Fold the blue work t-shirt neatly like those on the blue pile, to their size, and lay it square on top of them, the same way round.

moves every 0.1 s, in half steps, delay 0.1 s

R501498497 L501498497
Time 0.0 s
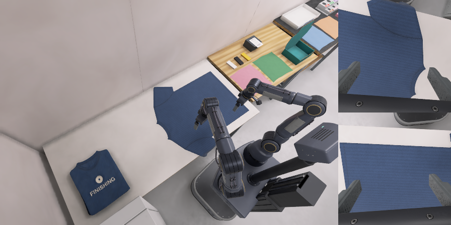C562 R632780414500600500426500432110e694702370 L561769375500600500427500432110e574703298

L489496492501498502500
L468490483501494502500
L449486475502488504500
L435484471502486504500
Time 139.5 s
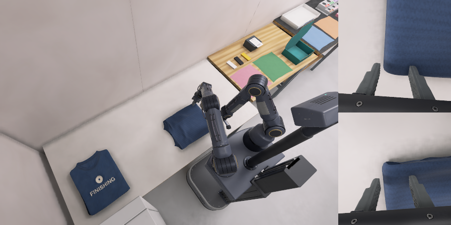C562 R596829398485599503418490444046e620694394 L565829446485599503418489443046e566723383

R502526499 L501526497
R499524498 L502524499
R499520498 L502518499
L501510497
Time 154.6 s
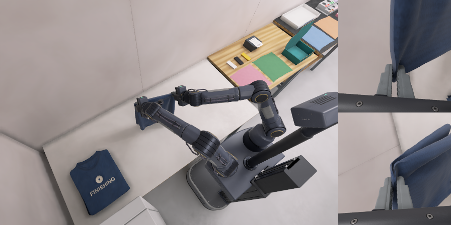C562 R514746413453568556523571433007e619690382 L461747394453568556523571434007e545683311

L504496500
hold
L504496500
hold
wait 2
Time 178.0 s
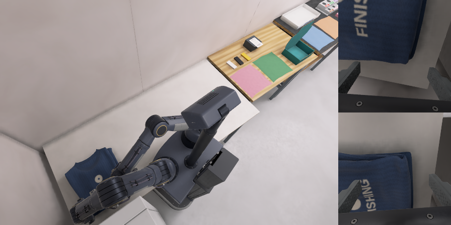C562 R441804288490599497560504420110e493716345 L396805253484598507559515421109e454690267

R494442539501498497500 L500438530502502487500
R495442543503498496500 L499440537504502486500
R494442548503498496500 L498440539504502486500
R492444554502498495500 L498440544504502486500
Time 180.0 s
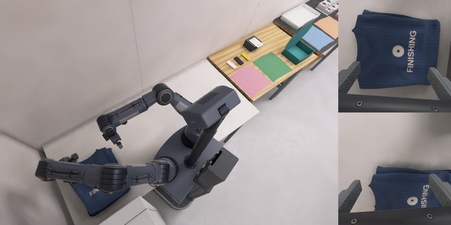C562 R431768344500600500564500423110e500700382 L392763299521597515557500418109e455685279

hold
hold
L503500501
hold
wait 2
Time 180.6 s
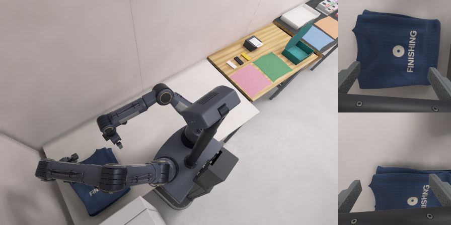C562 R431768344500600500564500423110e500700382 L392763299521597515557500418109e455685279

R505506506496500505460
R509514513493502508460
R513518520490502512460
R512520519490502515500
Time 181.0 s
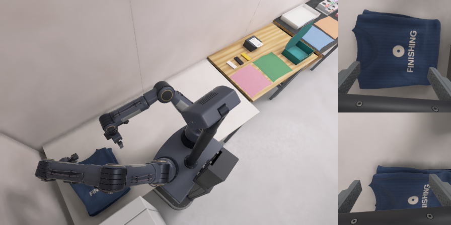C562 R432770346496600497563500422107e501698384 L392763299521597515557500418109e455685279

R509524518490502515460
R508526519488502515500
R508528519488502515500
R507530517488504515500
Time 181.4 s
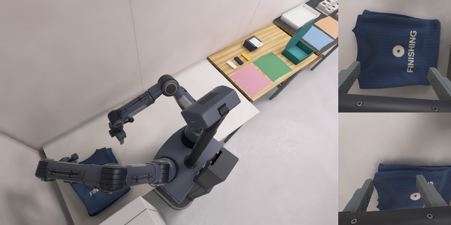C562 R433775350485598489562501422066e506695392 L392763299521597515557500418109e455685279

R506534515488504515500
R506534515487504518500
R505536513487502518500
R503538510485502519500
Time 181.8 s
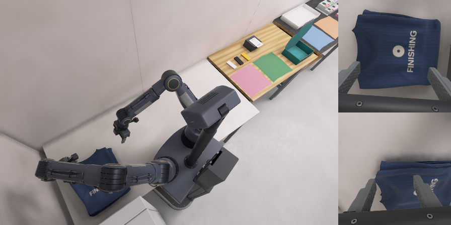C562 R434783353473595481560501420060e510694399 L392763299521597515557500418109e455685279

R502542508485502519500
R501542506484504517500
R500542504486504516500
R498544505487504518500
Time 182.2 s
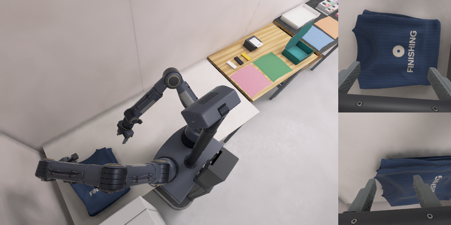C562 R433791354461588472558500419060e512695404 L392763299521597515557500418109e455685279

R496544502487502518500
R497544499487502518500
R496546497487500518500
R493546495489500517500
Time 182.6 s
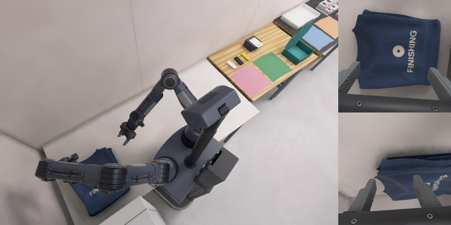C562 R432801354450579465557500418060e509699405 L392763299521597515557500418109e455685279

R491548496488500515500
R492548493488500515500
R492548493490500515500
R490548489492500515500
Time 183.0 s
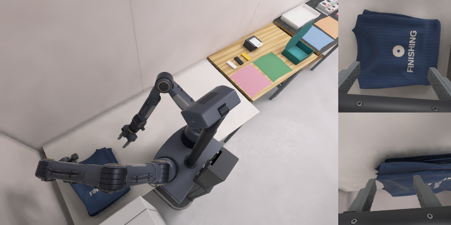C562 R430811353441570459557499418060e502705404 L392763299521597515557500418109e455685279

R487546489491500514500
R489542488491500514500
R488542490491500514500
R492536489492500511500
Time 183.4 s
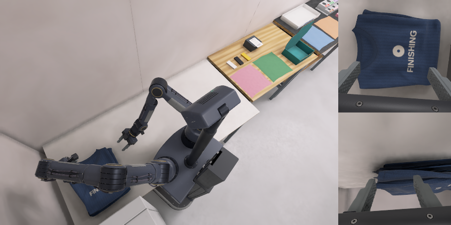C562 R427821351435561455557500418060e494715402 L392763299521597515557500418109e455685279

R495520494e483528493
R501506497
hold
hold
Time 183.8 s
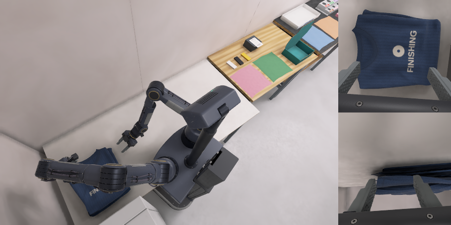C562 R426825349433558453557500418060e490721401 L392763299521597515557500418109e455685279

R500502496497500504508
R497506490495500507500
R495508487492500511500
R492506484492500511500
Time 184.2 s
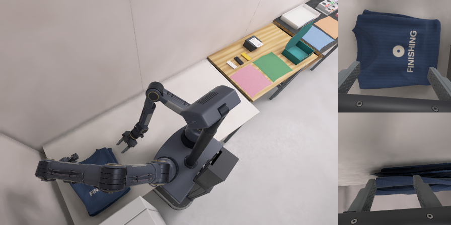C562 R425826348431554452557500418060e489723401 L392763299521597515557500418109e455685279

R489506483493500513500
R486506482491500514500
R484506483492500511500
R485504485493500508500
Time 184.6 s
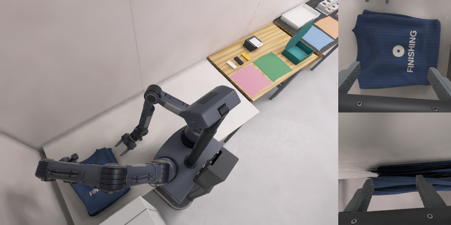C562 R422828345427545449557500418068e486730401 L392763299521597515557500418109e455685279

R484502483495500507500
R486500487
R491500491
hold
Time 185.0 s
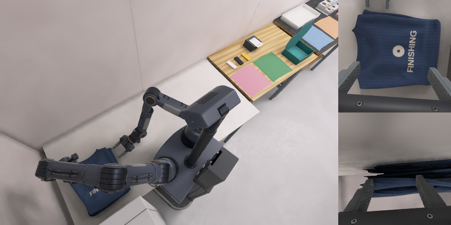C562 R418829342425541448557500418068e484735400 L392763299521597515557500418109e455685279

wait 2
R500498500
R495498496
R494498492
R494498492
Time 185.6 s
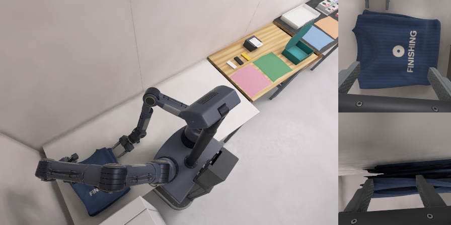C562 R418829341425541448557500418068e484735400 L392763299521597515557500418109e455685279

R495498494
R493496495
R493496495
R492496493
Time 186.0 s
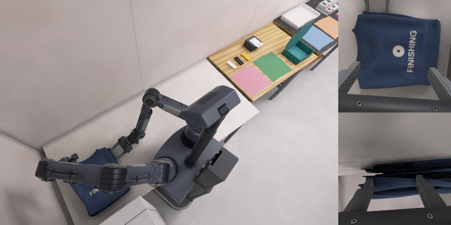C562 R416829340425541448557500418068e484735398 L392763299521597515557500418109e455685279

R494496492
R494494492
R495494494
R493494495
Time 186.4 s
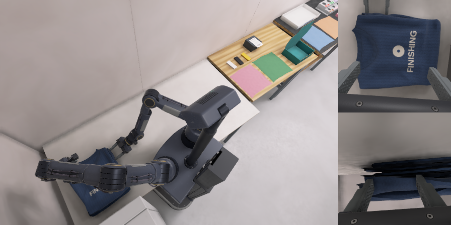C562 R414828338425541448557500418068e483735397 L392763299521597515557500418109e455685279

R492496493
R491496491
R494496492
R493496495
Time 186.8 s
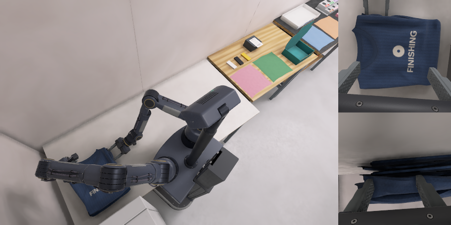C562 R412828337425541448557500418068e483736396 L392763299521597515557500418109e455685279

R492498493
R492498493
R494498492
R495498494
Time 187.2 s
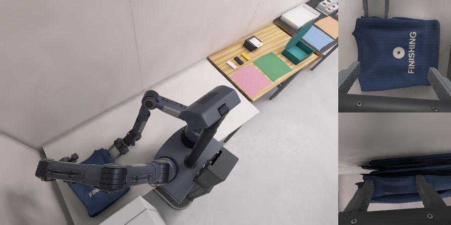C562 R410827336425541448557500418068e482736395 L392763299521597515557500418109e455685279

hold
hold
hold
hold
R513496507498502501540
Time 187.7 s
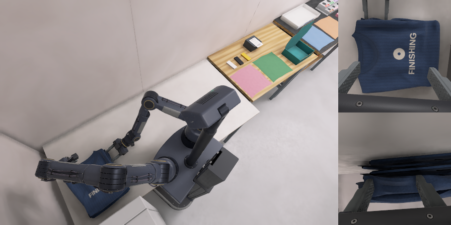C562 R409827335425541448557500418068e482736395 L392763299521597515557500418109e455685279

R525492514498502501540
R532486522502500499540
R535482524505500497540
R539476527505500493537
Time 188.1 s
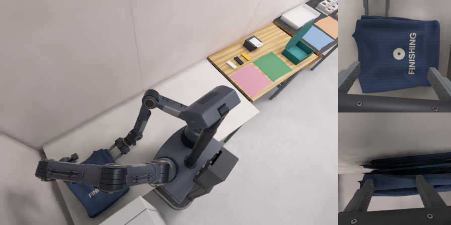C562 R412826337425541448557500418073e483734396 L392763299521597515557500418109e455685279

R539470527508500489500
R534464525509500486500
R529464516510500485500
R520462508511500483500
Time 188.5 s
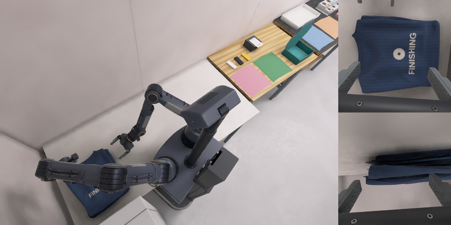C562 R420820343428549451557500418110e488723399 L392763299521597515557500418109e455685279

R513462500515498481500
R509460495515498481500
R509462495515500481500
R510458497515500481500
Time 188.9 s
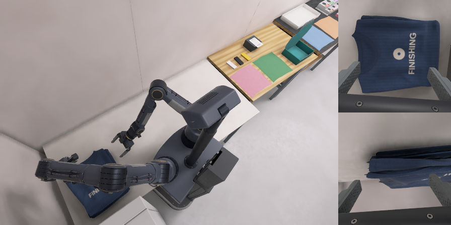C562 R423813343436562455557500418110e494711396 L392763299521597515557500418109e455685279

R509458495516498478500
R507458496516498478500
R507456496517500480500
R508456494515500481500
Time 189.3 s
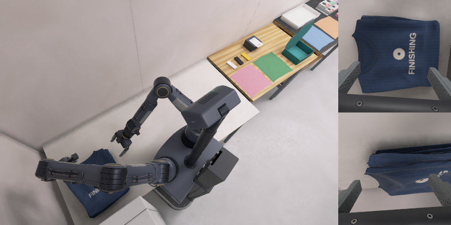C562 R424804343446576463558500418110e500703395 L392763299521597515557500418109e455685279

R507456492514500479500
R505456493516498478500
R504454491517498480500
R503456489515500481500
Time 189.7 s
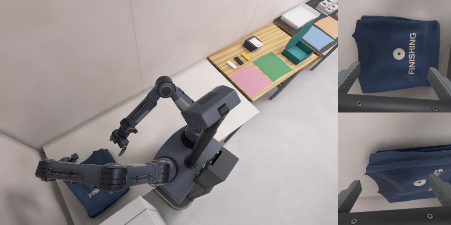C562 R425795341459586471558501419110e503699392 L392763299521597515557500418109e455685279

R502456486514500479500
R500456487514498479500
R497456486515498481500
R496458484515500481500
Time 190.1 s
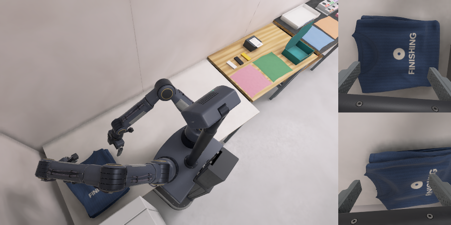C562 R424786338472594480559500419110e502698387 L392763299521597515557500418109e455685279

R495458482513500482500
R492458481514500484500
R492460481512498485500
R492462481512498485500
